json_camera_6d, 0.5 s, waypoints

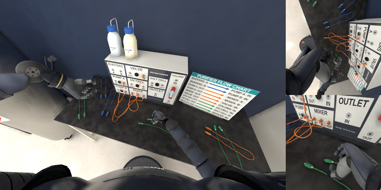R 72 192 771, -52 48 70, 12 -78 62, 21, tips 17 22 106, 17 72 107, 6 44 74, -10 40 66, -21 39 60. L -231 -40 489, 93 -5 37, 27 -59 -76, 21, tips 17 -22 107, 17 -72 108, 6 -43 74, -10 -40 66, -21 -39 59. Base. Head 0 52. Camera 763, 0 -62 -78
{"right": {"position": [0.072, 0.192, 0.771], "rotation": [-0.844, -0.405, -0.352, 0.117, -0.779, 0.616], "gripper": 0.021, "thumb": [0.017, 0.022, 0.106], "index": [0.017, 0.072, 0.107], "middle": [0.006, 0.044, 0.074], "ring": [-0.010, 0.040, 0.066], "little": [-0.021, 0.039, 0.060]}, "left": {"position": [-0.231, -0.040, 0.489], "rotation": [-0.254, -0.807, 0.534, 0.274, -0.589, -0.760], "gripper": 0.021, "thumb": [0.017, -0.022, 0.107], "index": [0.017, -0.072, 0.108], "middle": [0.006, -0.043, 0.074], "ring": [-0.010, -0.040, 0.066], "little": [-0.021, -0.039, 0.059]}, "base": [0.000, 0.000, 0.000], "head": [0.000, 0.899]}

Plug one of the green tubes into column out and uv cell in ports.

{"right": {"position": [0.073, 0.199, 0.792], "rotation": [-0.845, -0.399, -0.356, 0.109, -0.781, 0.615], "gripper": 0.013, "thumb": [0.017, 0.027, 0.106], "index": [0.018, 0.064, 0.107], "middle": [0.006, 0.044, 0.075], "ring": [-0.010, 0.040, 0.066], "little": [-0.021, 0.039, 0.060]}, "left": {"position": [-0.232, -0.040, 0.489], "rotation": [-0.255, -0.807, 0.533, 0.274, -0.589, -0.760], "gripper": 0.021, "thumb": [0.017, -0.021, 0.107], "index": [0.017, -0.073, 0.108], "middle": [0.006, -0.043, 0.074], "ring": [-0.010, -0.040, 0.066], "little": [-0.022, -0.039, 0.059]}, "base": [0.000, 0.000, 0.000], "head": [-0.001, 0.899]}
